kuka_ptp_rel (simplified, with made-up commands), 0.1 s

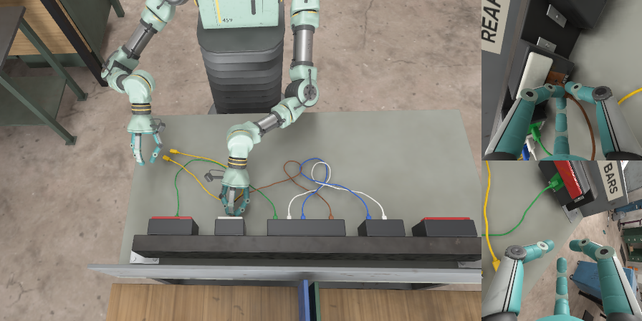R joints 41 45 -28 120 64 -106 135, 596 -310 995, 77 -4 -63, 27 -88 39, 29, tips 0 -23 147, 19 11 147, -20 11 147. L joints 60 3 -60 67 31 -72 130, 749 -24 914, 81 -13 -57, -42 -81 -41, 5, tips 0 15 146, 3 -2 141, -12 -8 146. Torso joints 365. Base. Camera 1067 91 1988, -42 -8 -90, -2 100 -7

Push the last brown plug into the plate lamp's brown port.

L: PTP_REL {A1 0.43, A2 -0.26, A3 -0.04, A4 -1.33, A5 0.04, A6 1.04, A7 -0.65}
L: GRIP(0.0)
